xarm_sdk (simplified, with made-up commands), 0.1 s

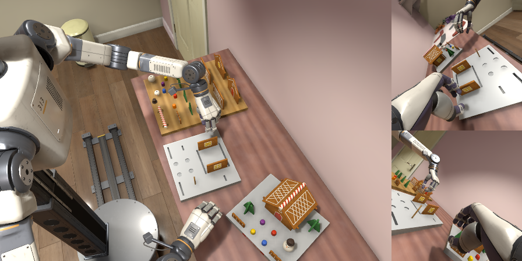R 490 -227 111, 46 49 -74, 52 53 67, 30, tips 15 24 124, 21 69 126, 4 69 125, -12 70 122, -27 72 109. L 554 124 107, -1 -1 -100, -32 95 0, 22, tips 15 -28 124, 23 -65 125, 6 -65 125, -10 -40 66, -22 -39 59. Base. Camera 463 -589 1070, 4 59 -81, 98 -16 -7
right.set_servo_cartesian([489.5, -227.3, 111.4, 137.8, -0.6, 135.8])
right.set_gripper_position(266)
right.move_thumb(15.0, 24.1, 124.1)
right.move_index(21.0, 69.4, 125.5)
right.move_middle(4.1, 68.9, 125.4)
right.move_ring(-12.4, 69.7, 121.7)
right.move_little(-27.5, 72.0, 109.2)
left.set_servo_cartesian([554.0, 124.2, 106.7, -179.8, -0.9, -161.2])
left.set_gripper_position(195)
left.move_thumb(15.4, -28.2, 124.1)
left.move_index(23.4, -65.1, 125.0)
left.move_middle(6.0, -65.2, 124.9)
left.move_ring(-9.7, -40.0, 66.4)
left.move_little(-21.6, -38.8, 59.4)
base.move(0.0, 0.0, 0.0)

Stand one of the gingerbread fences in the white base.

right.set_servo_cartesian([489.3, -227.4, 111.5, 137.9, -0.6, 135.8])
right.set_gripper_position(267)
right.move_thumb(15.1, 23.6, 124.5)
right.move_index(21.0, 68.8, 125.7)
right.move_ring(-12.5, 70.2, 121.8)
right.move_little(-27.4, 72.2, 109.2)
left.set_servo_cartesian([557.0, 143.1, 107.5, -179.7, -0.4, -151.4])
left.move_thumb(15.4, -27.5, 124.3)
left.move_index(22.7, -65.7, 125.2)
left.move_ring(-9.9, -40.2, 66.3)
left.move_little(-21.5, -38.8, 59.3)
base.move(0.1, -0.2, 0.0)
